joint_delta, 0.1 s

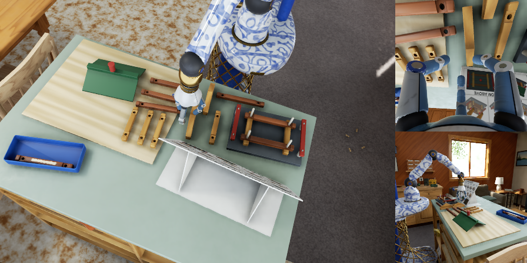R joints 26 35 -5 98 3 46 -77, 484 -248 101, 1 -3 -100, 70 71 -1, 51, tips 0 -33 146, 29 17 147, -29 17 147. Torso joints 572. Base. Camera 1100 -248 1022, -51 4 -86, -4 100 7

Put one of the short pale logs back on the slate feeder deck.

R564553521418479524376499i500500500m500500500 B500500500
